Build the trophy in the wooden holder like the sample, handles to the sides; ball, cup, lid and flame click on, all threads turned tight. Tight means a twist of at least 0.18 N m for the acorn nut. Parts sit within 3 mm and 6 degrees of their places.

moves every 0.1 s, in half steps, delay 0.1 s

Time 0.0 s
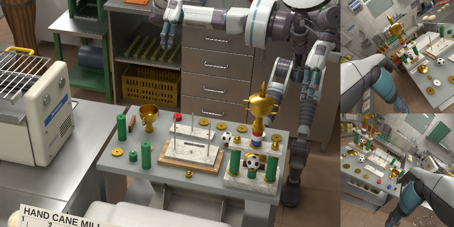C536 R504750733501600500462500408119t521486652i530630654m506630655e490770841 L627749639500600500538500592119t522514652i530370654m506370654e747733655

hold
R500498500 L500496500
R500490500e500490500 L500488500e491510492
R501478501e500480500 L501478501e487512488
R501468501e501470501 L500470500e485504489
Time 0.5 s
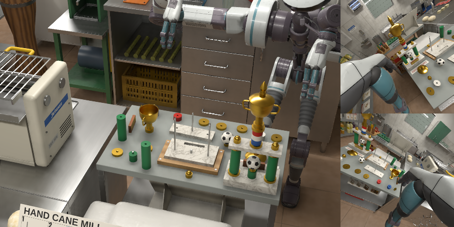C536 R504749733501600500462500408119t521486652i530630654m506630655e490769841 L627747639500600500538500592119t522514652i530370654m506370654e746734655

R501462501e501462504 L500462500e485492492
R501454501e502452506 L500454503e483484493
R500444500499500501500e502442506 L500444503e485478495
R499444501e502442506 L500444500497500500500e486474496
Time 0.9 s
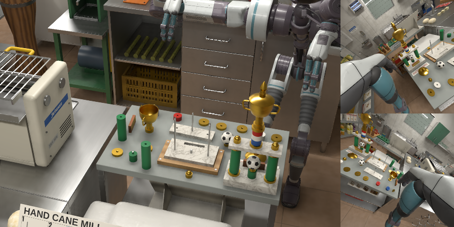C536 R504739734501600500462500407119t521486652i530630654m506630655e490760842 L627738639500600500538500592119t522514652i530370654m506370654e743733653

R499448501e502446506 L500450500e487472498
R500454500e502450506 L500454500500500500500e492470500
R500454500e504450507 L500454500e493468501
R500454500e504450507 L500452500e493466501
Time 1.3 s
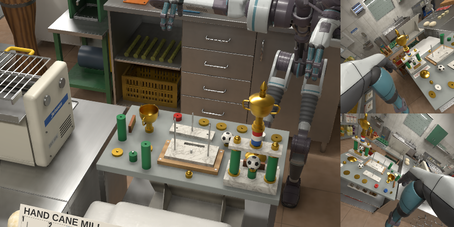C536 R504728734501600499462500407119t521486652i530630654m506630655e490747843 L627726639499600499538501592119t522514652i530370654m506370654e740727652

R501452501e504450507 L501452501e493464504
R501452501e502450509 L500452503e494462502
R501456501e504452510 L499456501e494466505
R500456500e504452510 L500456500e496466504
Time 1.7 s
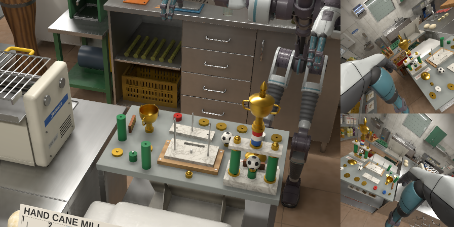C536 R504717734500600499462499407119t521486652i530630654m506630655e491736845 L627716640499600499538501592119t522514652i530370654m506370654e738719653

R500458500e504454510 L500458500e497466505
R499456501497500500500e505452512 L501458501497500500500e497464508
R500456500e505450514 L501454501e500462508
R501460501e506450513 L501458501e501464510
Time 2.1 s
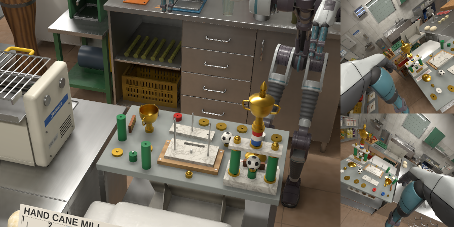C536 R504709734501600499462499407119t521486652i530630654m506630655e492725847 L627708640500600499538502592119t522514652i530370654m506370654e737711654

R501458501e506446516 L501460501e498464510
R500462500e506446516 L500460500e498466510
R501464501e507448517 L500466500e497470511
R500464500e510442520 L500464500e499468514
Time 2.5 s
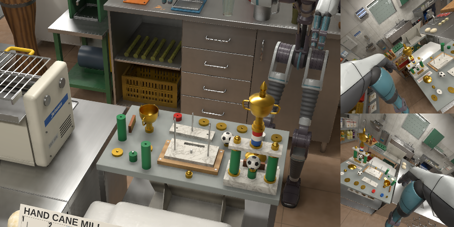C536 R504700734501600498462499407119t521486652i530630654m506630655e493713850 L628698640499600498538502592119t522514652i530370654m506370654e737703656

R500460500e513430526 L499460501e498466515
R499464501e515424532 L500464500e496472517
R500470500e518418535 L500472497e499476520
R500478497500500500500e520412538 L499480496501500499500e502478523
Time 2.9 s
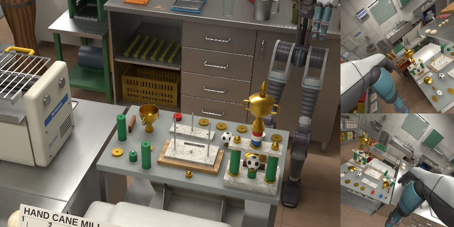C536 R504692734501600499462499407119t521486652i530630654m506630655e496697856 L627690640499600498538502592119t522514652i530370654m506370654e736697659

R499492496501500499500e517428528 L499496496e496494517
R496502493501500499500 L498508494503500500500e491514505
R496508493 L496512496e492518497
hold
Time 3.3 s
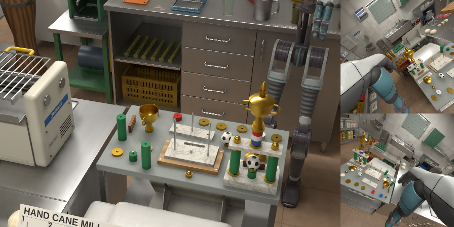C536 R504691734501600501462501407119t521486652i530630654m506630655e500681862 L627690639500600500538500592119t522514652i530370654m506370654e736695663

hold
hold
L504496504
B501498500
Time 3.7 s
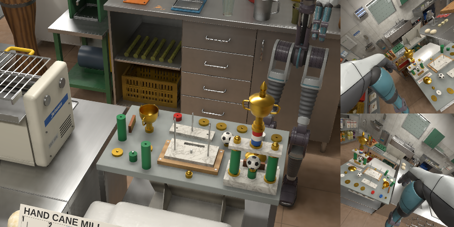C536 R503690733501600500462500407119t521486652i530630654m506630655e500682862 L627689639500600500538500592119t522514652i530370654m506370654e735696662

B504494501
B507490503
B511485504
B514480505
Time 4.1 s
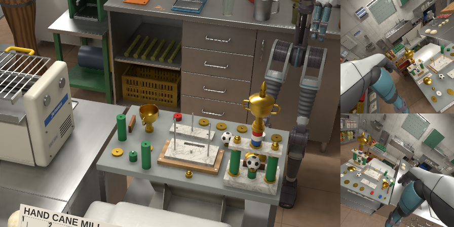C536 R501690732501600500463500407119t521486652i530630654m506630655e497682861 L625689638500600500538500593119t522514652i530370654m506370654e733696662

B516476506
B519473507
R498500501 B521469508
B523467509
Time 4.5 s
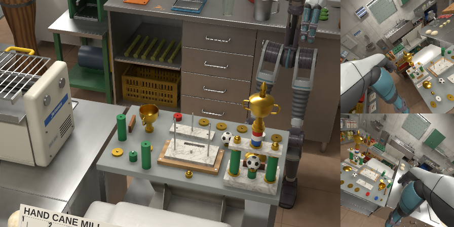C536 R489690726501600500464500407119t521486652i530630654m506630655e484682855 L615689635500600500536500593119t522514652i530370654m506370654e724696661

B524465509
B525464509
B526463510
B526463510
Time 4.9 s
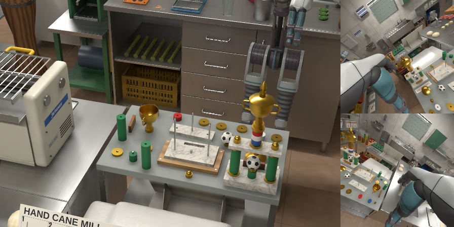C536 R473690717501600500467500406119t521486652i530630654m506630655e465682847 L601689629500600500534500594119t522514652i530370654m506370654e710696659

B525463509
B524464509
B524466509
B522469508
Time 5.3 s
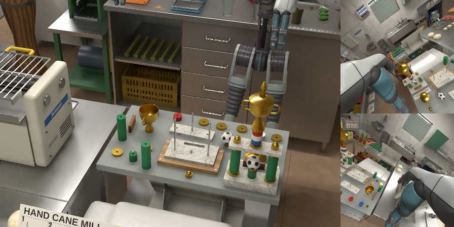C536 R457690708501600500470500405119t521486652i530630654m506630655e445682837 L587689623500600500531500595119t522514652i530370654m506370654e695696656

B520472507
B517475507
B515478506
B512482505
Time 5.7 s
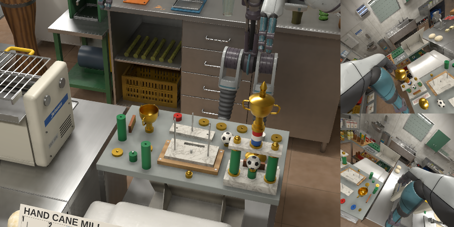C536 R445691700501600500472500404119t521486652i530630654m506630655e429682828 L577689618500600500529500596119t522514652i530370654m506370654e684696653

B509487503
B506492502
hold
hold
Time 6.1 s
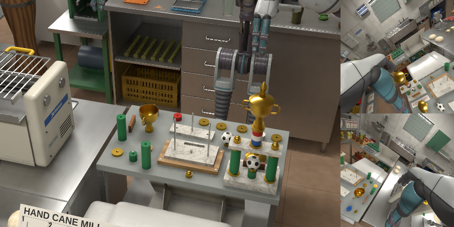C536 R439691697501600500473500404119t521486652i530630654m506630655e422682824 L572689616500600500528500596119t522514652i530370654m506370654e678696652

hold
hold
hold
hold
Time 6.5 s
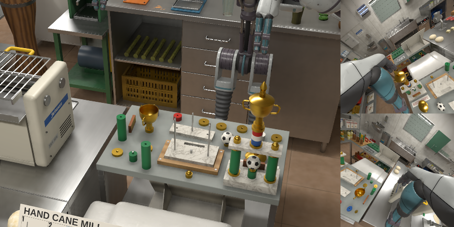C536 R441690697501600500473500404119t521486652i530630654m506630655e422682824 L574689617500600500528500596119t522514652i530370654m506370654e678696652

hold
hold
hold
hold
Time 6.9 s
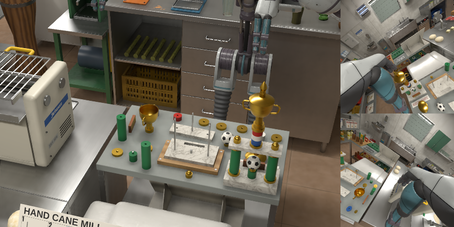C536 R440690697501600500473500404119t521486652i530630654m506630655e422682824 L573689616500600500528500596119t522514652i530370654m506370654e678696652

hold
R497504500
R492510496
R487520492
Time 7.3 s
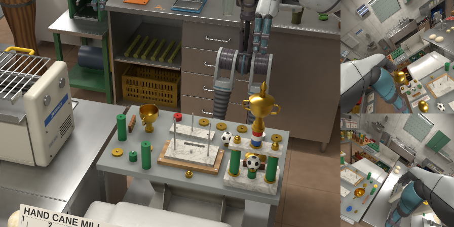C536 R440691697501600500473500404119t521486652i530630654m506630655e422683824 L573689617500600500528500596119t522514652i530370654m506370654e678696652

R482530488499500498500
R478542483
R475554479499500498500
R472564474
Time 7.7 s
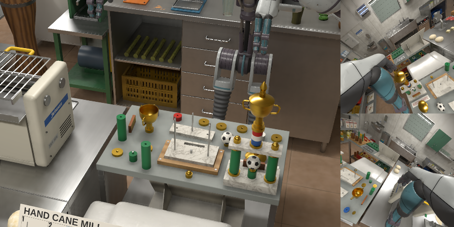C536 R436698694502600499473500404119t521486652i530630654m506630655e420690822 L573689617500600500528500596119t522514652i530370654m506370654e678696652

R474572470499500498500e493568476
R479580463e494576470
R484588457500498500500e495586462
R491590453500496500500e499586457
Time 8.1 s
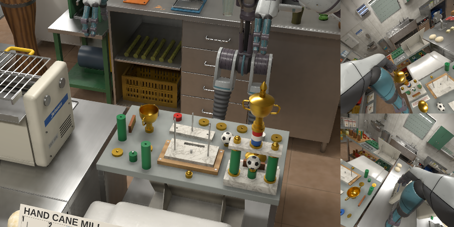C536 R431715687504600499473500404119t521486652i530630654m506630655e418705817 L573689617500600500528500596119t522514652i530370654m506370654e678696652

R499596450500494500500e502586454
R509594447501494502500e505584452
R518590446500494503500e510580449
R522584445500492503500e513576449
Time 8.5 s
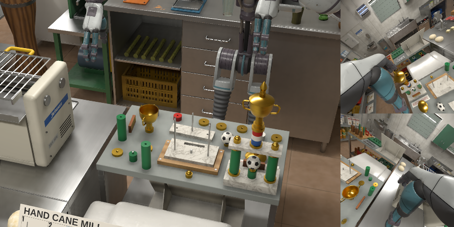C536 R431735676504600500477501403119t521486652i530630654m506630655e419723807 L573689616500600500528500596119t522514652i530370654m506370654e678696652

R529582448500492503500e516572450
R533574450500492503500e517564451
R535564453500492503500e518554456
R536554457500494503500e517546458
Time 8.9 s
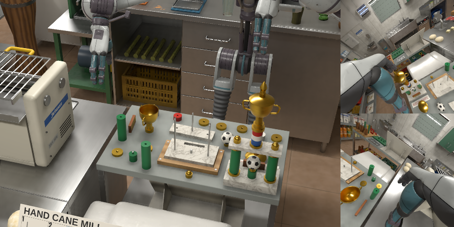C536 R438752664502600500483500401119t521486652i530630654m506630655e422739796 L573689616500600500528500596119t522514652i530370654m506370654e678696652

R532544465500494503500e516538464
R526534472500494503500
R521524481
R512514489
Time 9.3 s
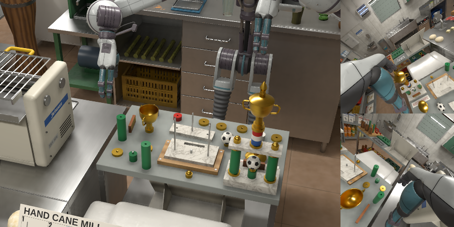C536 R444761657500600500487500401119t521486652i530630654m506630655e425747788 L573689616500600500528500596119t522514652i530370654m506370654e678696652

hold
hold
hold
hold
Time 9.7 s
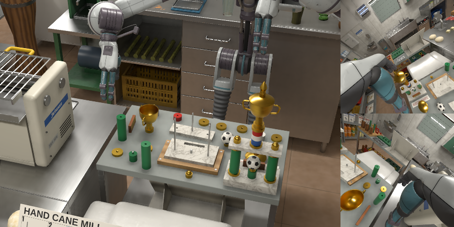C536 R445762656500600500487500401119t521486652i530630654m506630655e426749786 L573689617500600500528500596119t522514652i530370654m506370654e678696652

hold
Li499500500m500506500
Li496500500m500535495
R500500500 Li494500499m501565470
Li493500499m502561449
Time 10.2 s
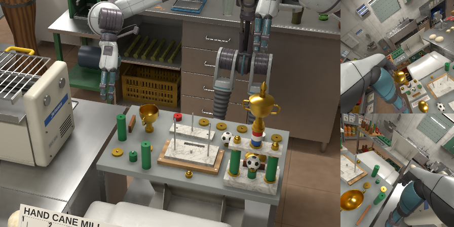C536 R445762656500600500487500401119t521486652i530630654m506630655e426749786 L573689616500600500528500596110t522514652i527371653m506395652e678696652

Lm503535448
hold
hold
Lm500501497
